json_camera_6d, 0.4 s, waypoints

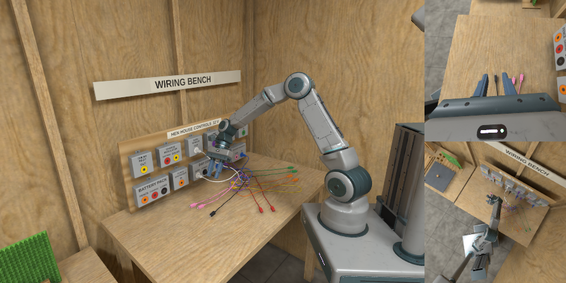R 3 148 1043, -31 94 -17, -81 -16 56, 31. Base. Camera 658, -5 -95 -31
{"arm": {"position": [0.003, 0.148, 1.043], "rotation": [-0.502, -0.310, -0.807, -0.809, -0.161, 0.565], "gripper": 0.031}, "base": [0.000, 0.000, 0.000]}

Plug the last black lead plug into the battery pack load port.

{"arm": {"position": [0.003, 0.292, 1.078], "rotation": [-0.488, -0.314, -0.815, -0.825, -0.141, 0.548], "gripper": 0.031}, "base": [0.000, 0.000, 0.000]}
